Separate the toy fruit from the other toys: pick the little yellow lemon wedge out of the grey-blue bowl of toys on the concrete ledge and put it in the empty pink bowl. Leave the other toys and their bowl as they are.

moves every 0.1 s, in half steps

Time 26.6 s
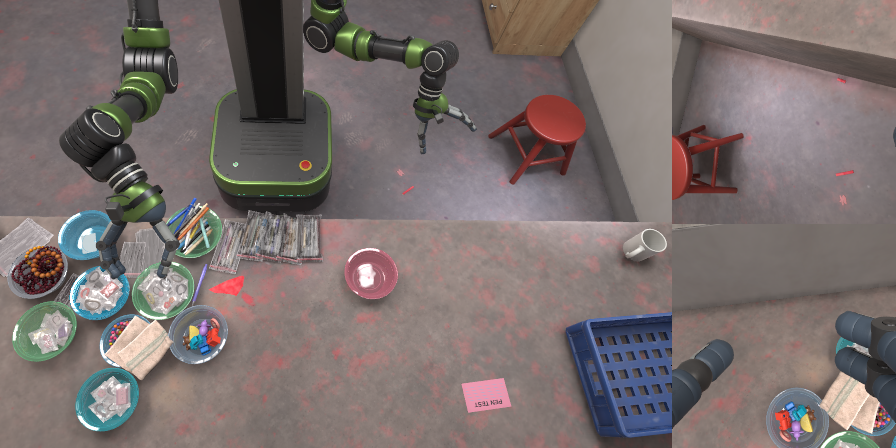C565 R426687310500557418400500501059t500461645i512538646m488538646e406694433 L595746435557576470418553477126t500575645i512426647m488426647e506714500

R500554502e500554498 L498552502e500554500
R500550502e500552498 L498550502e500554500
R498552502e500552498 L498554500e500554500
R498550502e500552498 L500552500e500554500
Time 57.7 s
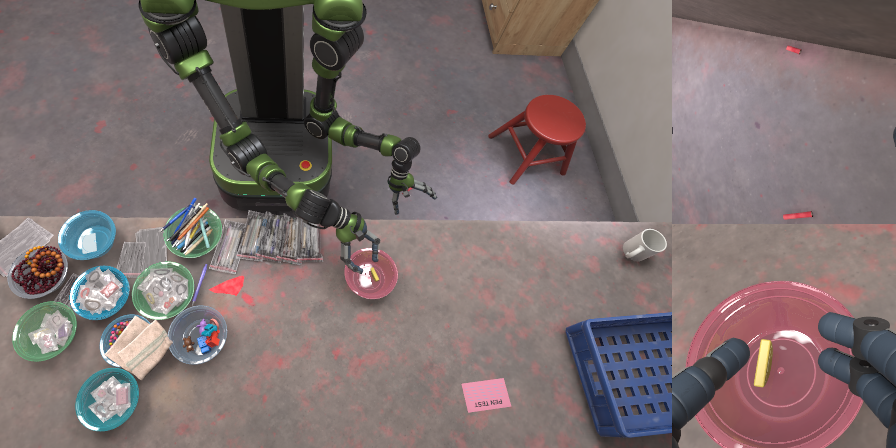C565 R541788355544565438416505445040t500471645i512528647m488528647e449785440 L595844435557576470418552477126t500575645i512426647m488426647e507814500

R455492486502508500500
R425488474504512500500
R405486468504516500500
R390484463504518500500
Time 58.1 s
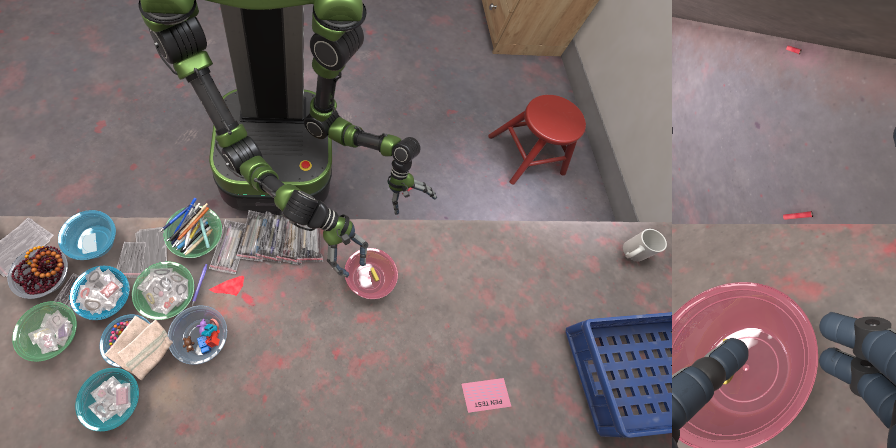C565 R529787350540566436413505451041t500470645i512529647m488528647e445787440 L595844435557576470418552477126t500575645i512426647m488426647e507814500

R380484460504520500500
R376484458504520500500
R374488458504520500500
R374492456506520500500
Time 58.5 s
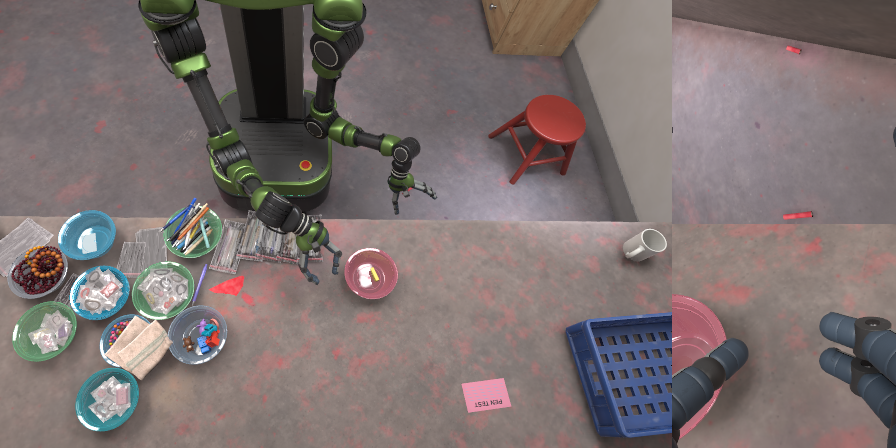C565 R509785343533567434408507461041t500470645i512529647m488528647e437790438 L595844435557576470418552477126t500575645i512426647m488426647e507814500

R374494458506520500500
R372496458506520500500
R372498458504518500500
R372500458504518500500
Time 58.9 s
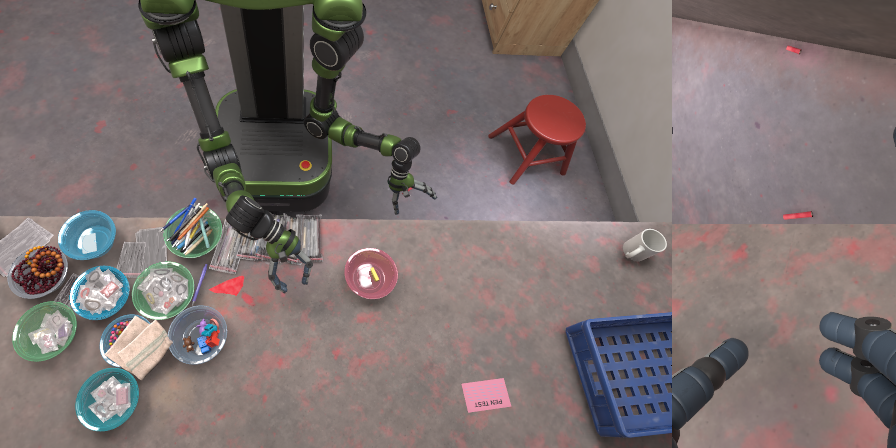C565 R488784336526569433404508472041t500470645i512529647m488528647e429792436 L595844435557576470418552477126t500575645i512426647m488426647e507814500

R374504458504518500500
R374506460504520500500
R374508460504520500500
R372510462504518500500
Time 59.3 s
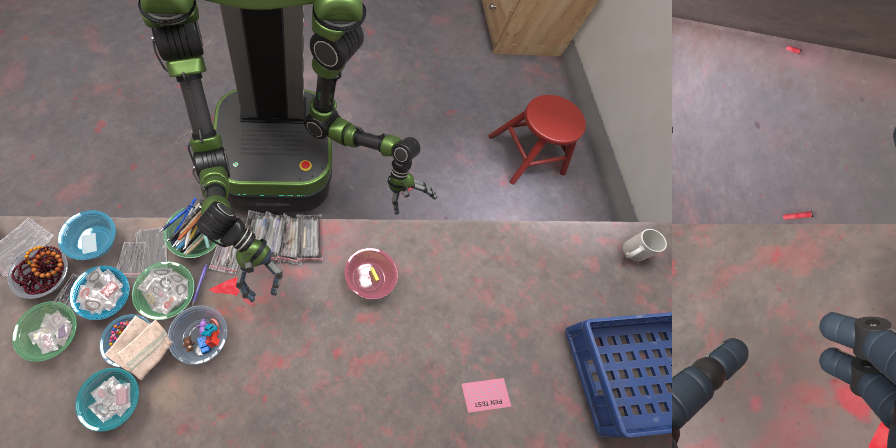C565 R467786329518571432402508482041t500470645i512529647m488528647e421793435 L595844435557576470418552477126t500575645i512426647m488426647e507814500

R372512460506518502500
R372514460504518502500
R376516460504518500500
R384518465504516500500
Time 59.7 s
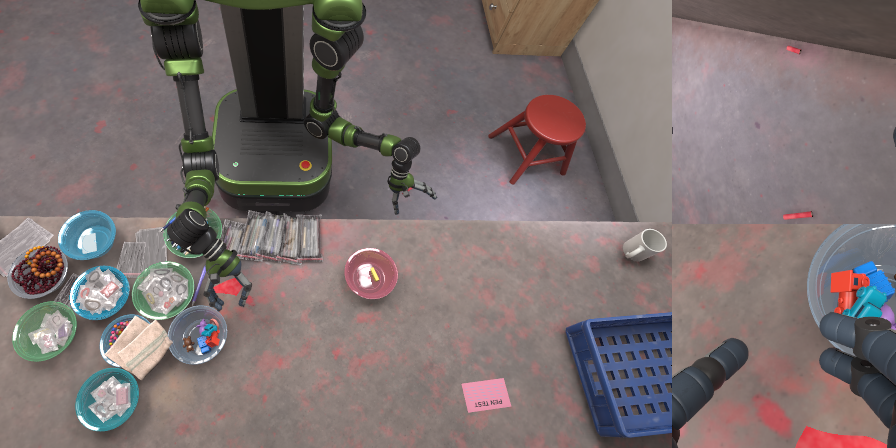C565 R446789322511573433401508492041t500470645i512529647m488528647e413793433 L595844435557576470418553477126t500575645i512426647m488426647e507814500

R395516469504514500500
R415514476502512500500
R433510481502510500500
R459506488
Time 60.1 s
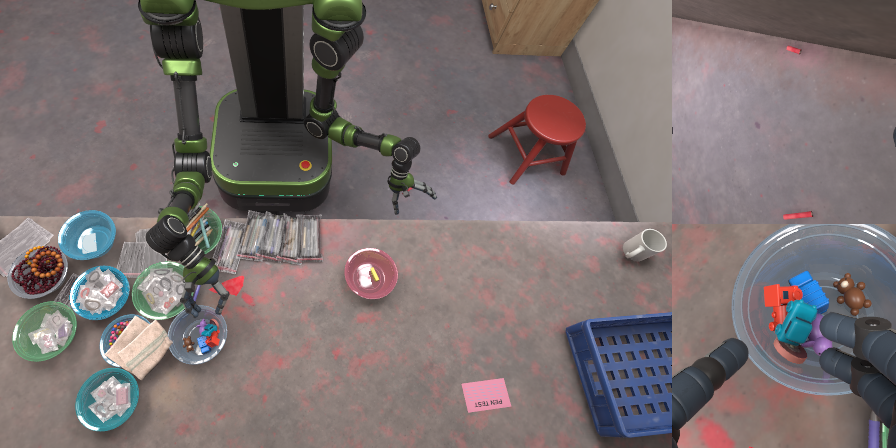C565 R432791318507574433400509499041t500470645i512529647m488528647e407792431 L595844435557576470418553477126t500575645i512426647m488426647e507814500

hold
hold
hold
hold
R498504496500494500500t500502500i500498500m500498500
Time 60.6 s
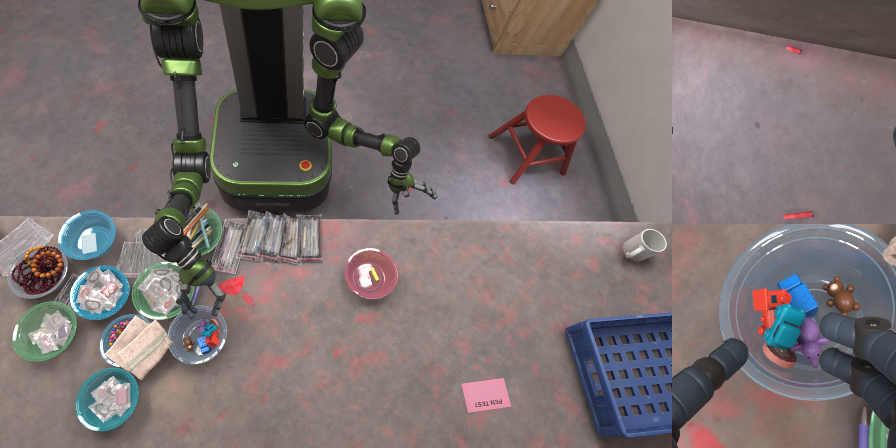C565 R430791318507574433400508500041t500470645i512529647m488528647e406792431 L595844435557576470418553477126t500575645i512426647m488426647e507814500

R498512490498488498500t500505499i500496499m500495499
R497520484498482498500t500501500i500498500m500498500
R497526480498478496500t500504499i500496499m500496499
R497528478500474496500t500501500i500499500m500499500
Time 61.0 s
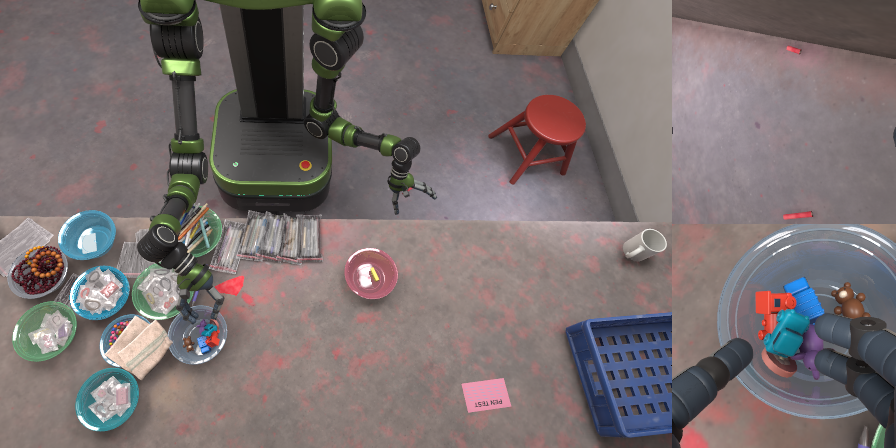C565 R430795315514574434401510489034t500474645i512525646m488525646e404790429 L595844435557576470418553477126t500575645i512426647m488426647e507814500

R497530476500474496500m500501500
R497530474498476496500m500501500
R501534472498480498500
R503532472498486498500
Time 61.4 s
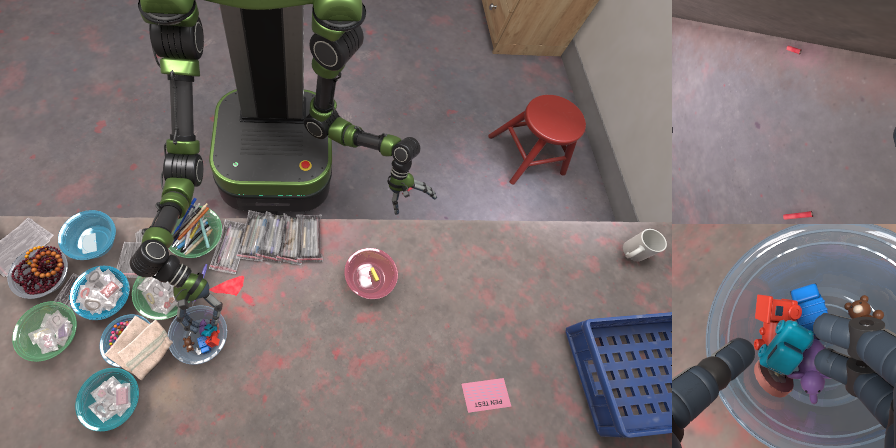C565 R430800310524573436403511476034t500474645i512525646m488525646e402786425 L595844435557576470418553477126t500575645i512426647m488426647e507814500

R505528476
R505520480
R503514488
R502508492
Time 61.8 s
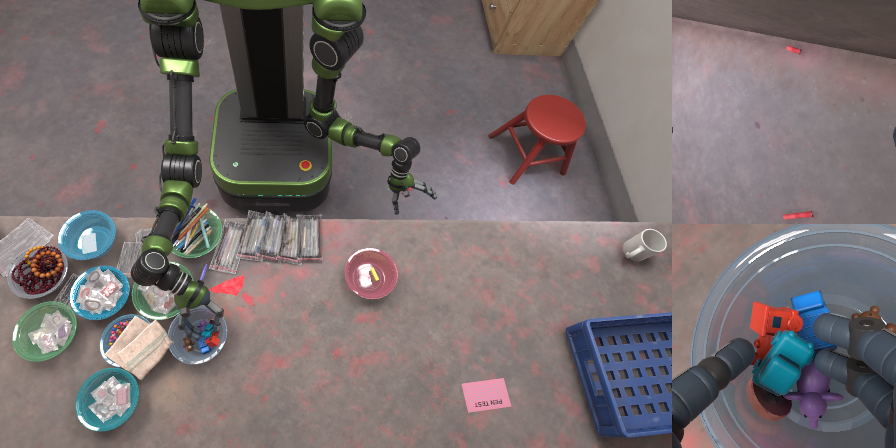C565 R431804307526573437404512474034t500474645i512525646m488525646e402783422 L595844435557576470418553477126t500575645i512426647m488426647e507814500

R500502498500500500500
hold
hold
R500496502500502502500t500503500i500496500m500496500
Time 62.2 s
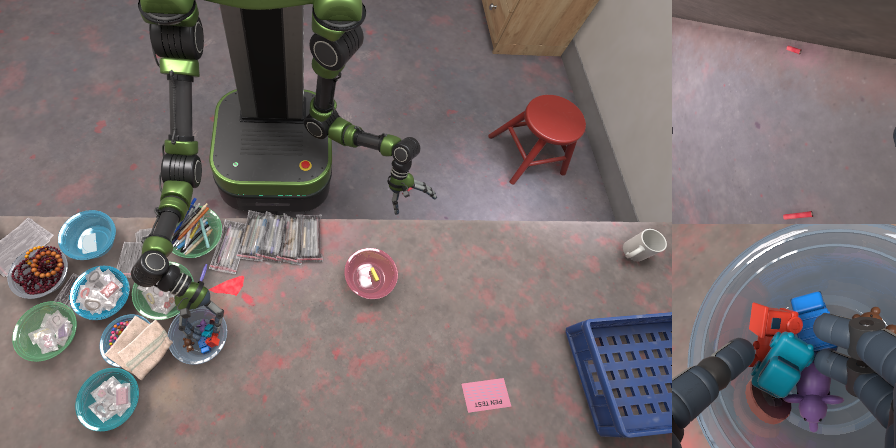C565 R431804307526573437404512474034t500474645i512525646m488525646e402783422 L595844435557576470418553477126t500575645i512426647m488426647e507814500

R502496502t500504500m500495500
R504496502500504504500i500496500
R504498502500504504500t500504500i500496500m500495500
R504496502500504504500t500504500i500496500m500495500
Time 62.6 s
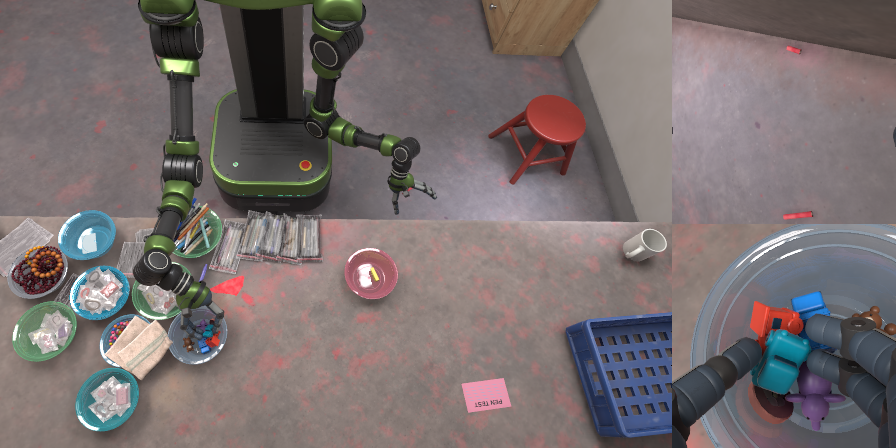C565 R431804307523574436403510476024t500479645i512520646m488520647e403783423 L595844435557576470418553477126t500575645i512426647m488426647e507814500

R504496502498504504500i500496500m500495500
Rt500504500i500496500m500495500
Rt500499501i500496501m500501500
R498496500i500496500
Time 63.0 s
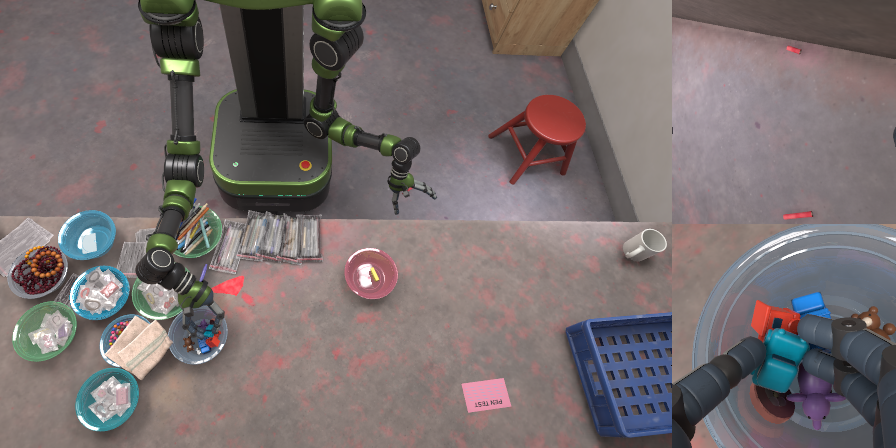C565 R432804307521573435403508478020t500480646i512516647m488519647e403784423 L595844435557576470418553477126t500575645i512426647m488426647e507814500

R496494498i500495500m500501499
R492488496t500499500i500494500
R490484494i500495500
R488480489i500495500
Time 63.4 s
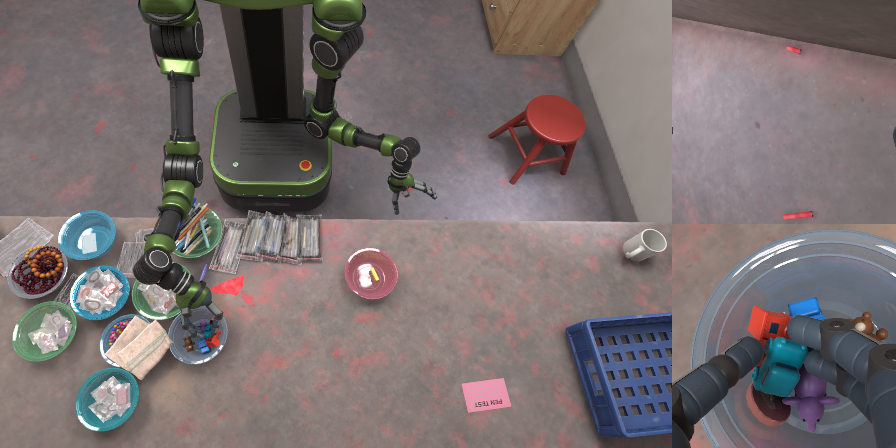C565 R431802306521573435403508478018t500479646i512510647m488519646e403783422 L595844435557576470418553477126t500575645i512426647m488426647e507814500

R489478487i500494500
R488478489i500495500
R490482494t500505499i500498499m500498500
R494488496t500504500i500498500
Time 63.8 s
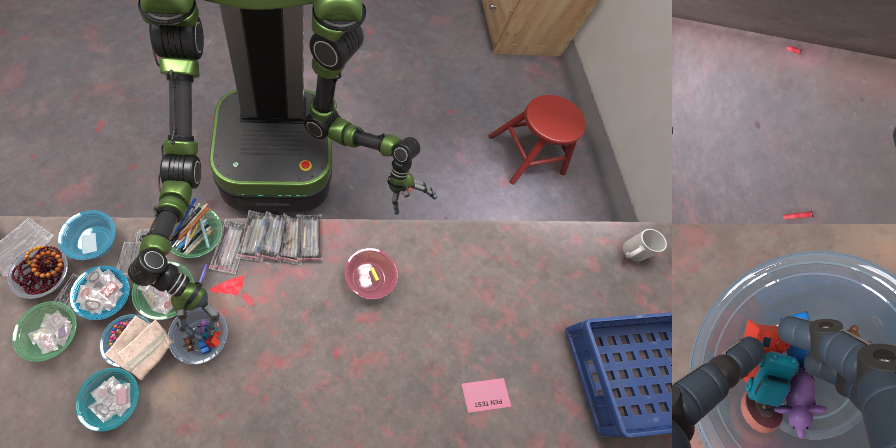C565 R429799304521573435403508478014t500481645i512505646m488518646e402781420 L595844435557576470418553477126t500575645i512426647m488426647e507814500

Rt500506500m500496500
Rt500505500m500496500
Rt500505500m500496500
Rt500505500m500496501
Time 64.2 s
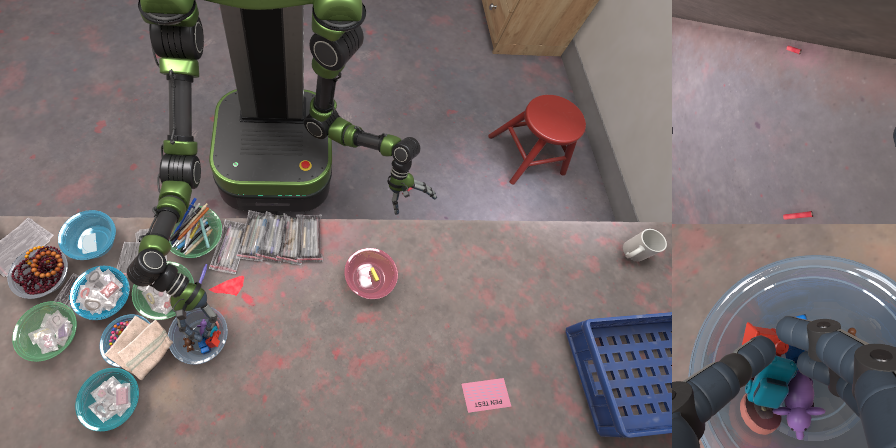C565 R429799304521573435403508478005t500487646i512504647m488514646e402780420 L595844435557576470418553477126t500575645i512426647m488426647e507814500

Rt500505500m500496500
R500498504t500492500i500515500m500506500
R500496506500502498500t500482500i500519500m500515500
R502496510i500520500m500515500
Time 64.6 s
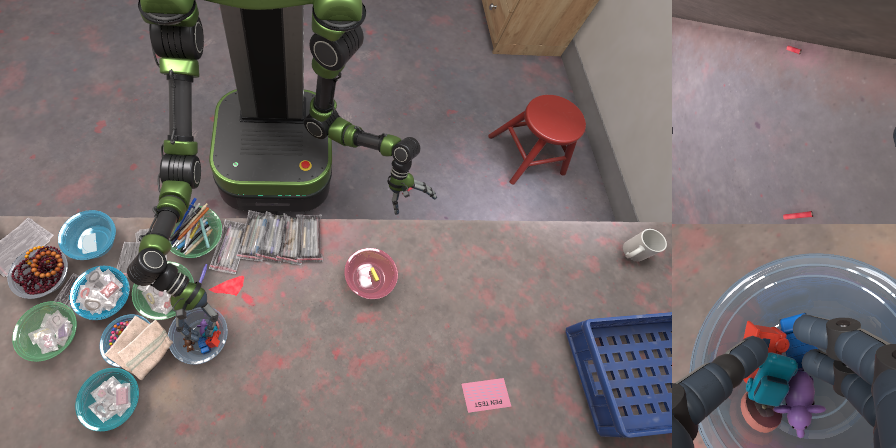C565 R429799305521573435403509478024t500478646i512517647m488521647e402781420 L595844435557576470418553477126t500575645i512426647m488426647e507814500

R501494514i500514500
R503492518500502498500
R503494522
R503494526500504498500
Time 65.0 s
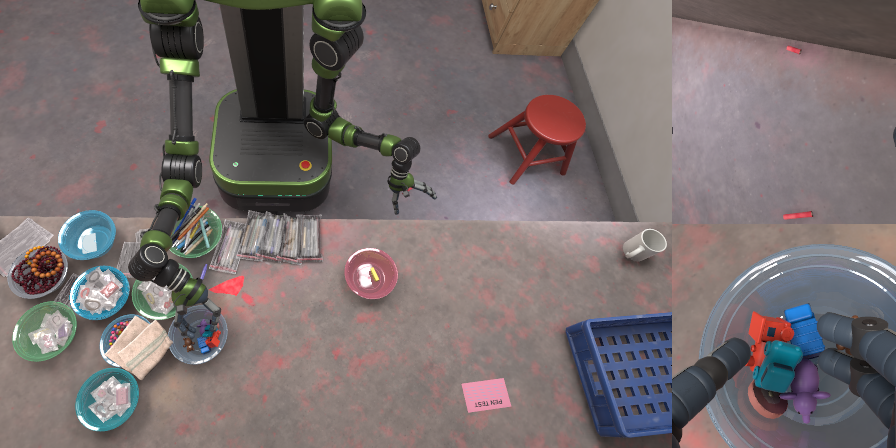C565 R429798307521573435403510479039t500471646i512528647m488528647e402783422 L595844435557576470418553477126t500575645i512426647m488426647e507814500

R503496528500504498500
R503496524500504498500
R503498520
R501498512500502498500
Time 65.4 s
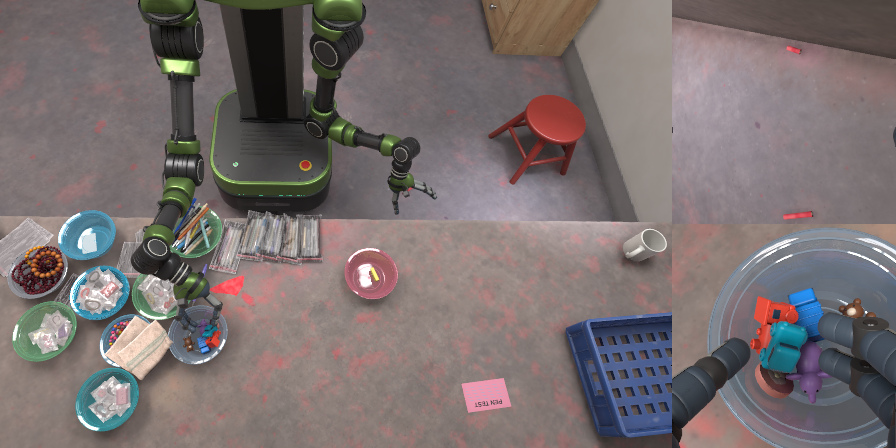C565 R430798311520573435402510481039t500471646i512528647m488528647e403786425 L595844435557576470418553477126t500575645i512426647m488426647e507814500

R502498508
hold
hold
hold
R500508492502496498500t500501500i500499500
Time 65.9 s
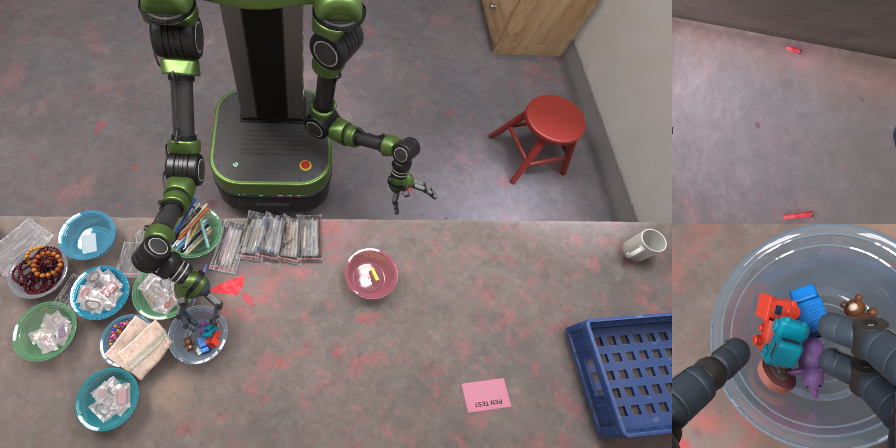C565 R430798312521573435402511482039t500471646i512528647m488528647e403787426 L595844435557576470418553477126t500575645i512426647m488426647e507814500

R501518482502494496500t500504499i500496499m500497499
R501524474504494494500t500502500i500498500m500498500
R503524474502494494500t500503499i500497499m500497499
R503520478502496496500t500499500i500500501m500499500
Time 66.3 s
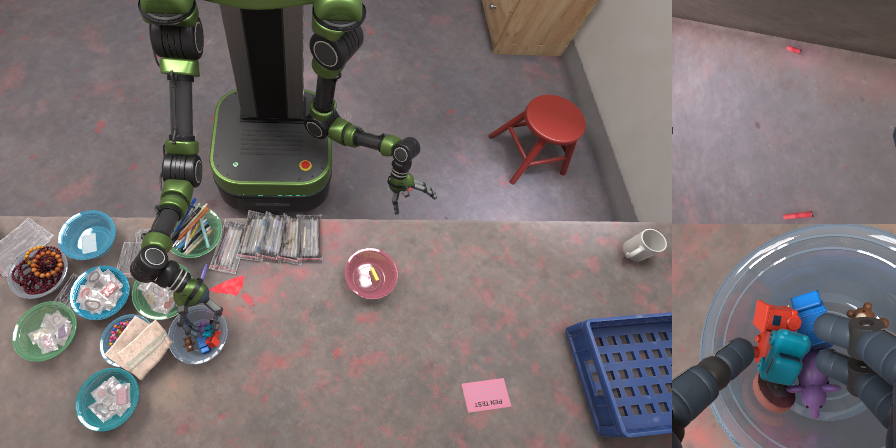C565 R431802308525574437403514478034t500474645i512525646m488525646e402784423 L595844435557576470418553477126t500575645i512426647m488426647e507814500

R503516484t500499500i500501500
Ri500501500
R500504496
hold
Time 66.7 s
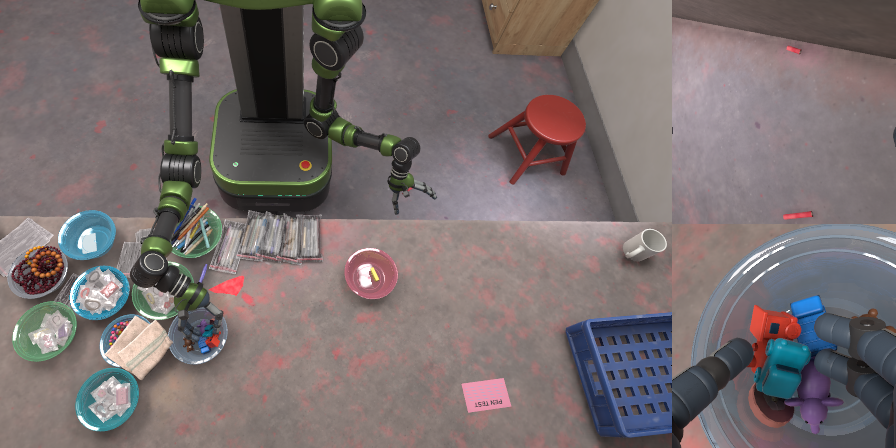C565 R431803306526574438404515478035t500473645i512526647m488525646e402782421 L595844435557576470418553477126t500575645i512426647m488426647e507814500

hold
R500498502
hold
R500500500502498498500
R500502498504498494500
R500504494504496490500
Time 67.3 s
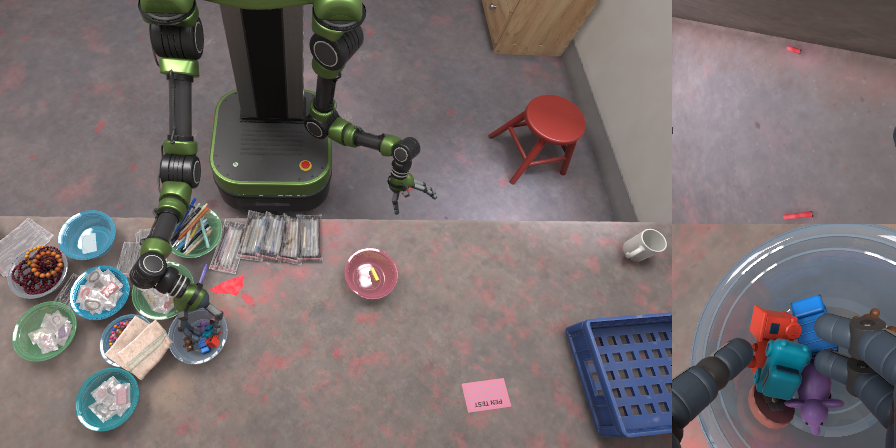C565 R431804306527574439404517477035t500473645i512526647m488525646e402781421 L595844435557576470418553477126t500575645i512426647m488426647e507814500

R502506494504496490500
R502504496504498492500
hold
hold
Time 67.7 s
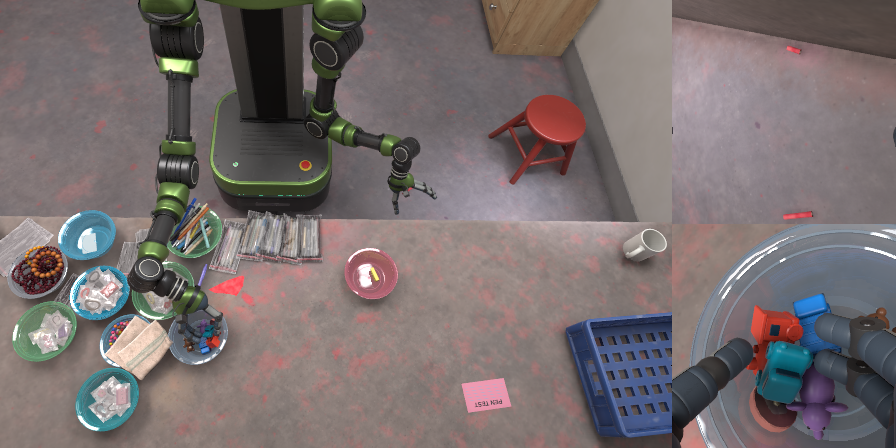C565 R431805305531575441405521477035t500473645i512526647m488525646e401779419 L595844435557576470418553477126t500575645i512426647m488426647e507814500

R500500500m500501501
hold
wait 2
R502500498t500504500i500496500m500497500
Ri500495500m500496500
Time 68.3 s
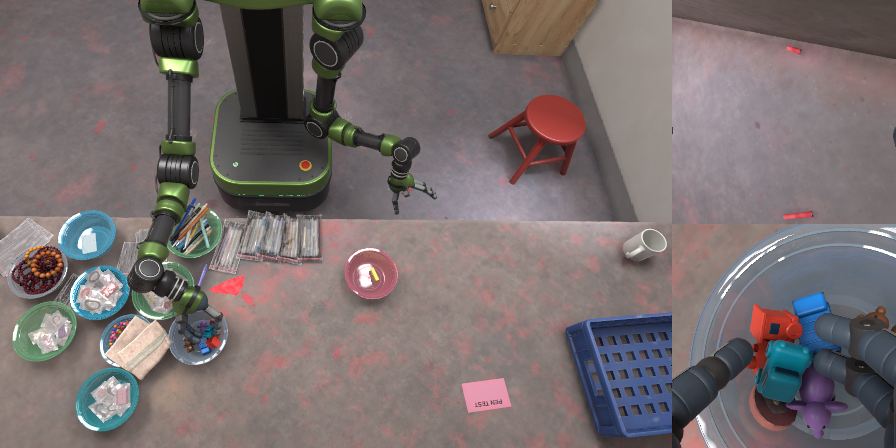C565 R431805305531575441405521477034t500474645i512525647m488524646e401779419 L595844435557576470418553477126t500575645i512426647m488426647e507814500

Rt500504500i500495500m500496500
Rt500504500i500495500m500496500
Rt500504500i500495500m500496500
Rt500504500i500495500m500496500
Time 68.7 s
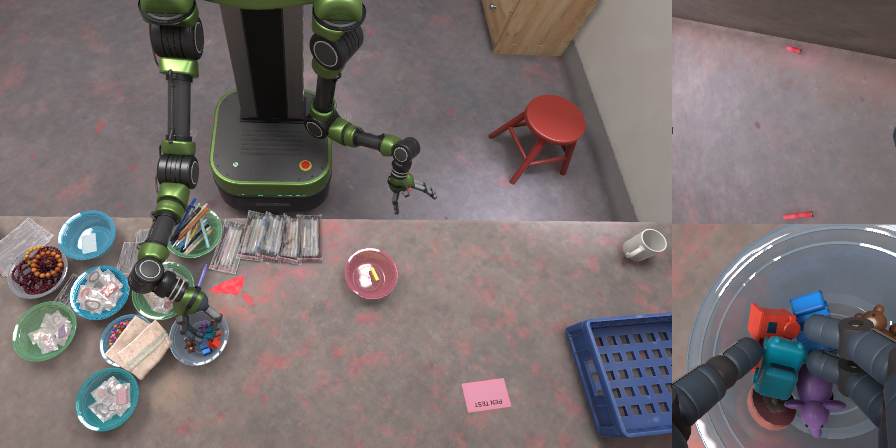C565 R432805305531575441405521477023t500479645i512519647m488520646e401779419 L595844435557576470418553477126t500575645i512426647m488426647e507814500

Rt500504500i500495500m500499500
Rt500499500i500495500m500501500
Ri500495500
Ri500495500
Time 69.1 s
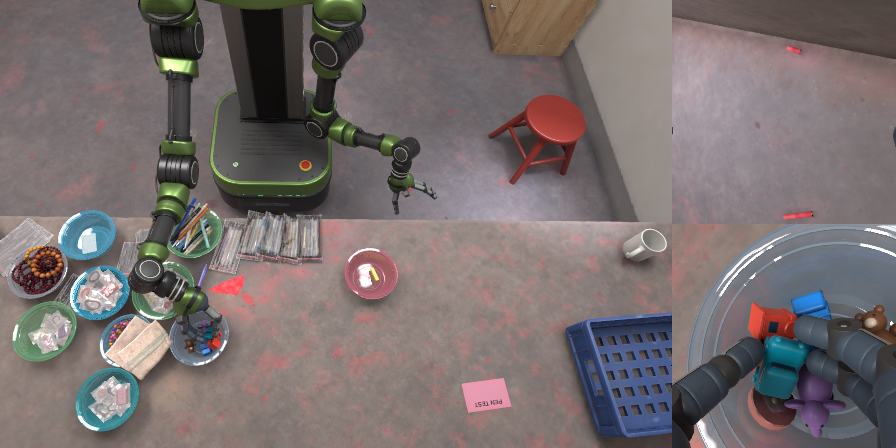C565 R432805305531575441405521477020t500479646i512514647m488520647e401779419 L595844435557576470418553477126t500575645i512426647m488426647e507814500

Ri500495500
Ri500495500
Ri500495500
Ri500495500
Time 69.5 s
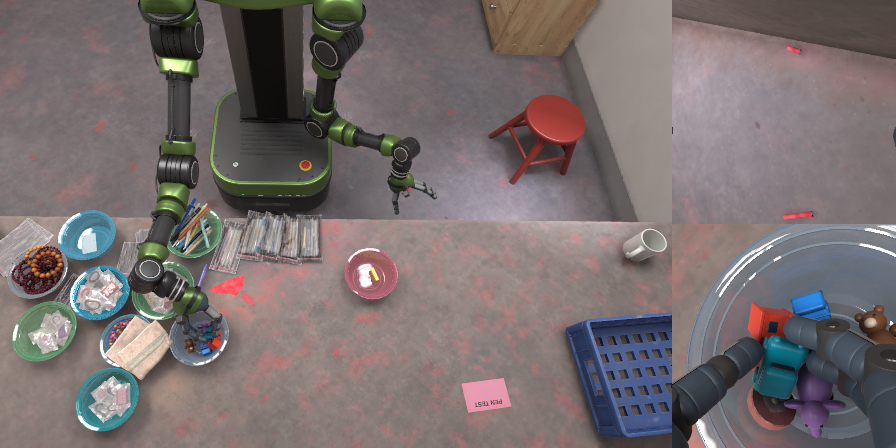C565 R432805305531575441405521477018t500479645i512508647m488520647e401779419 L595844435557576470418553477126t500575645i512426647m488426647e507814500

Rt500503499i500498499m500497499
Rt500507498i500497498m500495499
Rt500510497i500496497m500492498
Rt500508498
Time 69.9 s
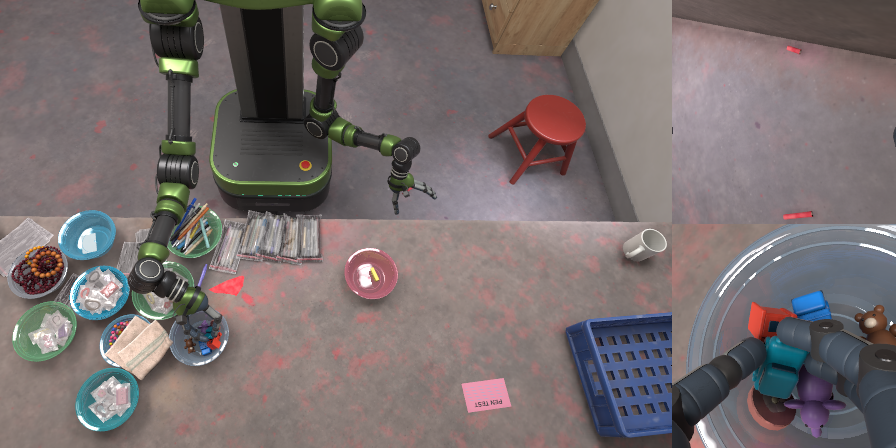C565 R432805305531575441405521477013t500481645i512505645m488519646e401779419 L595844435557576470418553477126t500575645i512426647m488426647e507814500

hold
Ri500497499m500492498
hold
hold
R500494498
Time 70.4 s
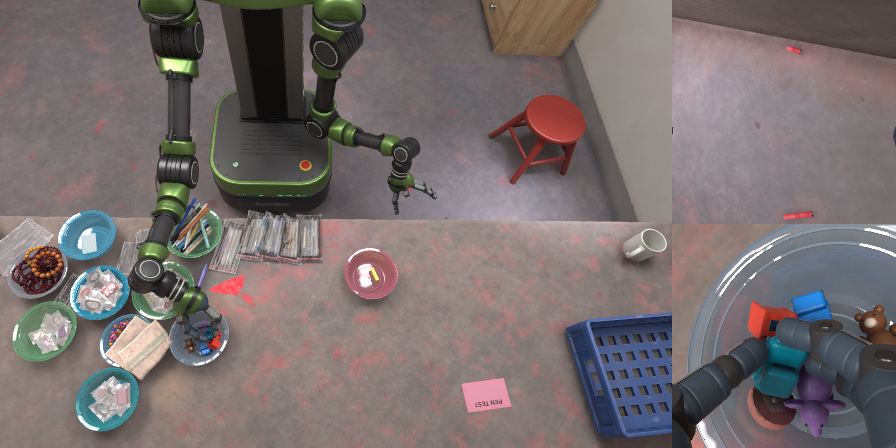C565 R432805305531575441405521477012t500482645i512504645m488519647e401779419 L595844435557576470418553477126t500575645i512426647m488426647e507814500

R500488496
R500480494
R500474492
R502472490
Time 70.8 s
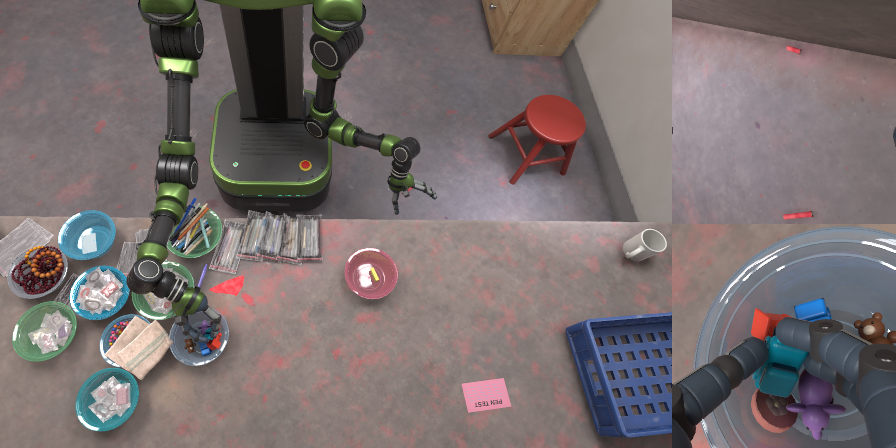C565 R432803304531575441405521477012t500482645i512504645m488519647e401778418 L595844435557576470418553477126t500575645i512426647m488426647e507814500

R502472490
R502480492
hold
hold
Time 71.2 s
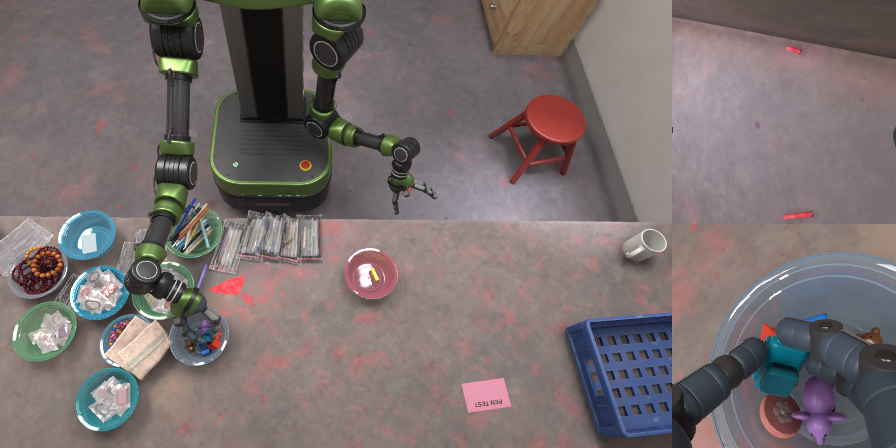C565 R432799302531575441405521477012t500482645i512504645m488519647e401775416 L595844435557576470418553477126t500575645i512426647m488426647e507814500

hold
R496496500506510498500
R492494498514520499500
R486492495522530499500
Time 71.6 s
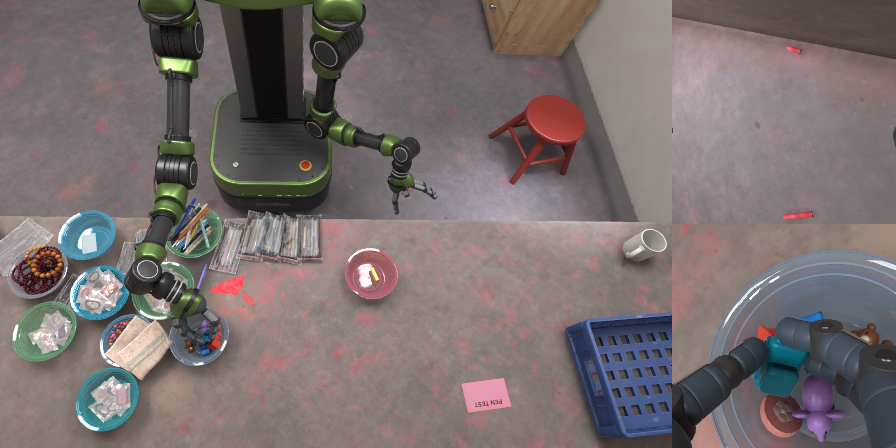C565 R431799302528577443404523484012t500482645i512504645m488519647e401775416 L595844435557576470418553477126t500575645i512426647m488426647e507814500

R482492491526536499500
R480494491528540499500
R478498489528542499500
R478500489528542499500
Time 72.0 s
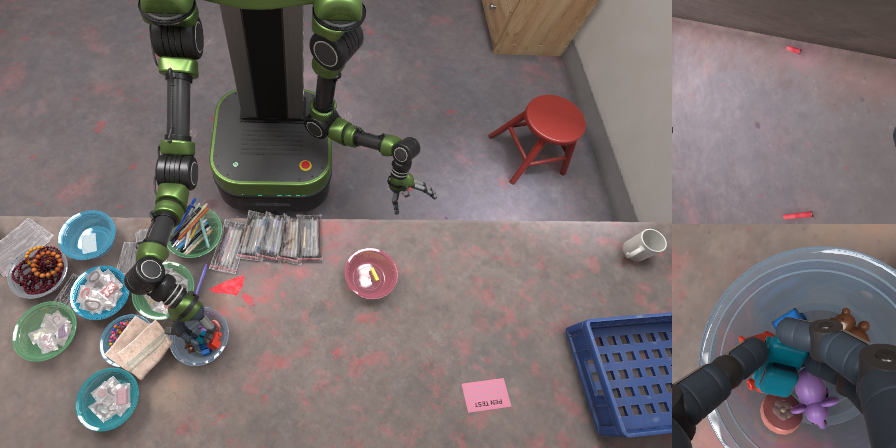C565 R428799300516586451403524509012t500482645i512504645m488519647e402773414 L595844435557576470418553477126t500575645i512426647m488426647e507814500

R476502491528540499500
R478504491528540499500
R478506489528540499500
R480510491526538499500m500491497
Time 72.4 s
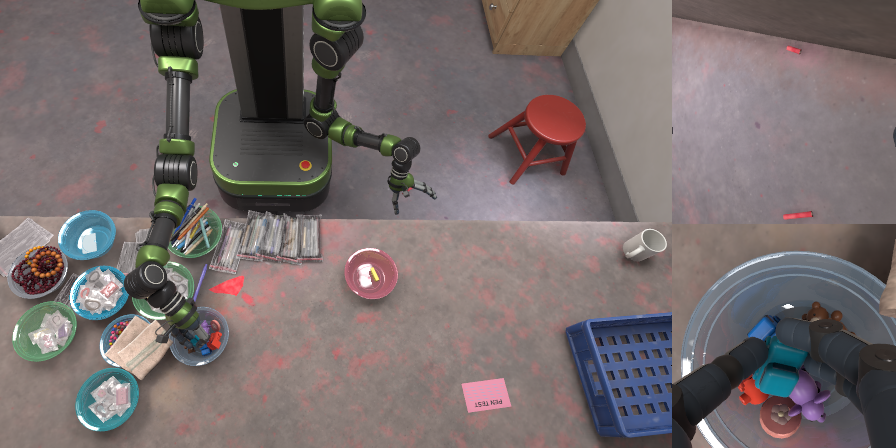C565 R424800298507593463408521534012t500482645i512504645m488519647e404768411 L595844435557576470418553477126t500575645i512426647m488426647e507814500

R482512491524536499500
R484514493520528499500
R488514495514520501500
R492512498
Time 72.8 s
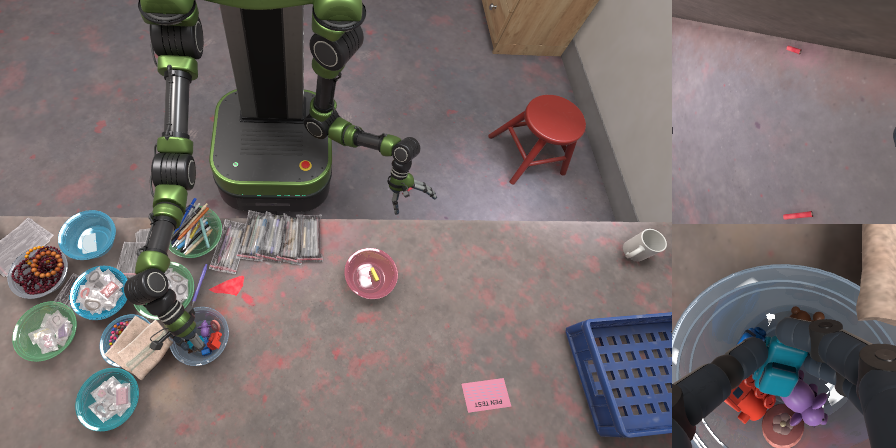C565 R422803297502596473415516550012t500482645i512504645m488519646e404761408 L595844435557576470418553477126t500575645i512426647m488426647e507814500

R496512500
R498510500500502500500
R498508502
R500506502
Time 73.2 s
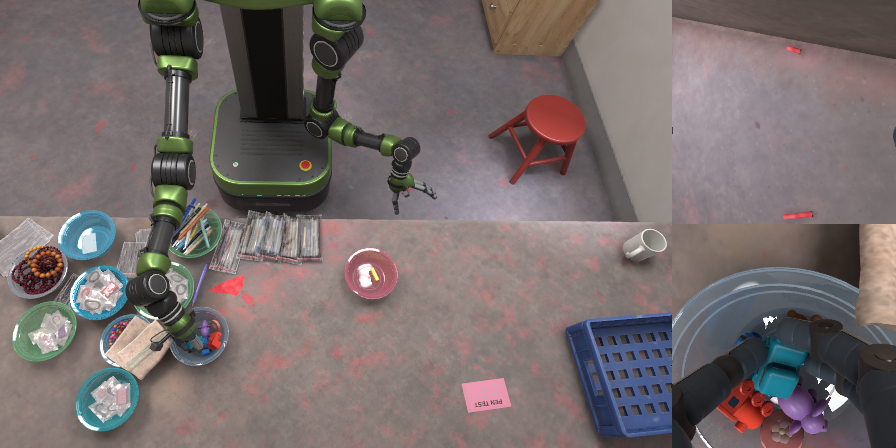C565 R421805297502596473416516551012t500482645i512504645m488519646e404761407 L595844435557576470418553477126t500575645i512426647m488426647e507814500

hold
hold
hold
R500500502500502504500
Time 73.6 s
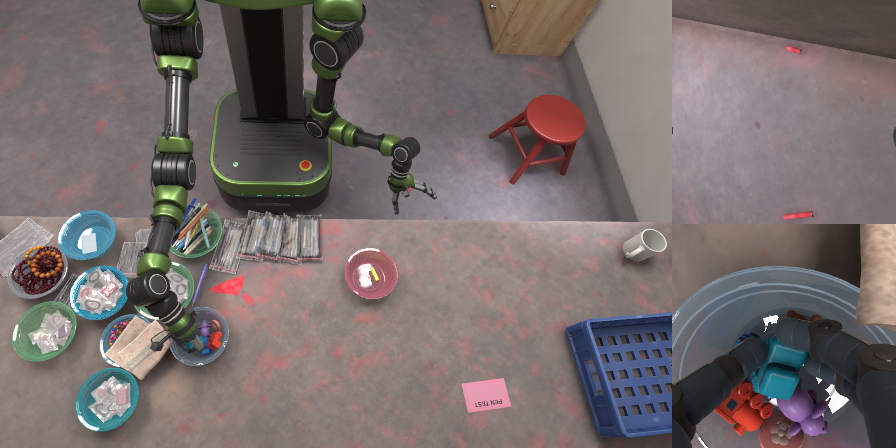C565 R421805297502596473416516551012t500482645i512504645m488519646e404761407 L595844435557576470418553477126t500575645i512426647m488426647e507814500

R500504502498504506500
R500506502498506510500
R500506502496506510500
R500506502498504510500
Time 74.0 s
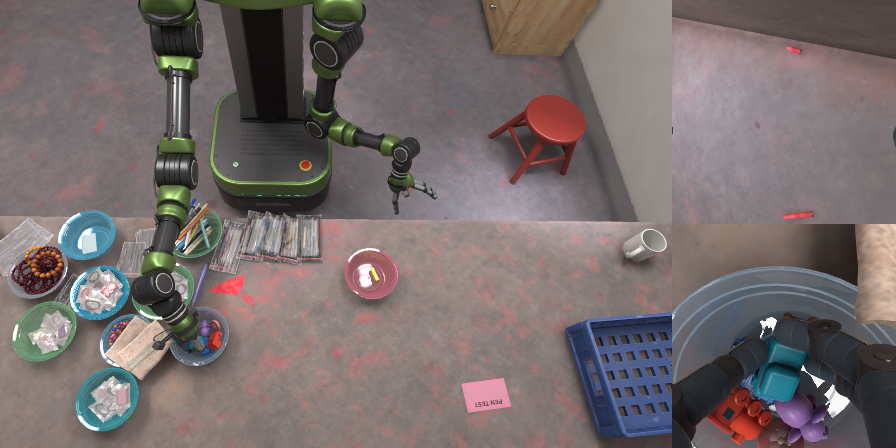C565 R421806297496596472417512554012t500482645i512504645m488519646e406763408 L595844435557576470418553477126t500575645i512426647m488426647e507814500

R500506502498504508500i500499500
hold
hold
hold
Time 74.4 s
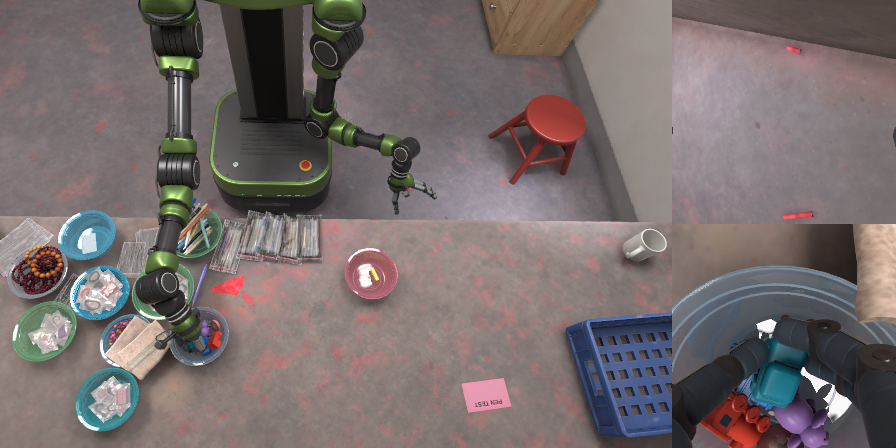C565 R421807297493596471417510555011t500482645i512504645m488519646e407764409 L595844435557576470418553477126t500575645i512426647m488426647e507814500

hold
R500500502
R500502502t500505499m500493498
Rt500502499m500497499
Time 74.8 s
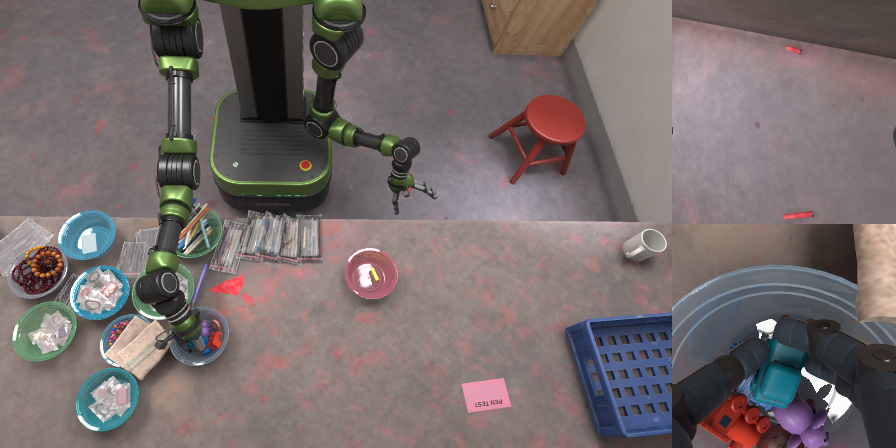C565 R421807297493596471417510555011t500482645i512503645m488519647e407764409 L595844435557576470418553477126t500575645i512426647m488426647e507814500

Rt500499500i500501500m500501500
R500500502t500498500i500503500m500502500
Rt500496500i500504500m500503500
Rt500495500i500505500m500504500
